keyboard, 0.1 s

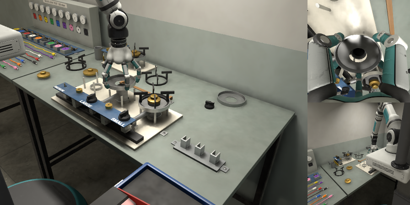R -132 491 1002, 0 100 0, 87 0 -48, 116, tips 0 -68 146, 62 -20 146, 38 52 146, -38 54 147, -65 -21 146. Base. Camera 589, 0 51 86, 100 0 0

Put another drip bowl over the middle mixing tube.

> d1 f2 x15
